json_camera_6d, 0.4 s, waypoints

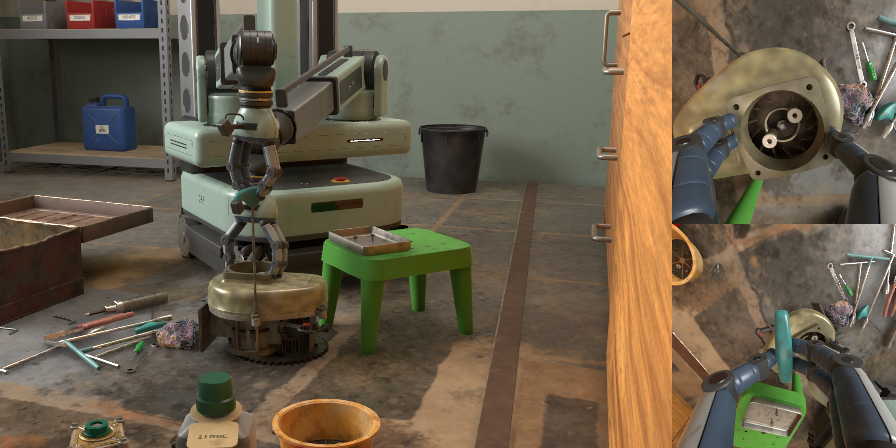R -143 -59 1452, -3 97 23, -79 -17 59, 10, tips 0 -14 144, 12 13 146, -12 13 146. L -163 84 1592, -7 100 3, -89 -8 45, 88, tips 0 51 146, 12 -55 147, -12 -53 146. Camera 585, 0 -98 -21
{"right": {"position": [-0.143, -0.059, 1.452], "rotation": [-0.611, 0.166, -0.774, -0.791, -0.167, 0.589], "gripper": 0.010, "thumb": [0.000, -0.014, 0.144], "index": [0.012, 0.013, 0.146], "middle": [-0.012, 0.013, 0.146]}, "left": {"position": [-0.163, 0.084, 1.592], "rotation": [-0.449, -0.008, -0.893, -0.890, -0.075, 0.449], "gripper": 0.088, "thumb": [0.000, 0.051, 0.146], "index": [0.012, -0.055, 0.147], "middle": [-0.012, -0.053, 0.146]}}

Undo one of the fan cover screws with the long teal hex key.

{"right": {"position": [-0.143, -0.055, 1.453], "rotation": [-0.604, 0.169, -0.779, -0.797, -0.163, 0.582], "gripper": 0.000, "thumb": [0.000, 0.013, 0.129], "index": [0.012, -0.011, 0.134], "middle": [-0.012, -0.008, 0.136]}, "left": {"position": [-0.164, 0.090, 1.594], "rotation": [-0.439, -0.001, -0.898, -0.896, -0.073, 0.438], "gripper": 0.073, "thumb": [0.000, 0.020, 0.142], "index": [0.012, -0.031, 0.146], "middle": [-0.012, -0.022, 0.144]}}
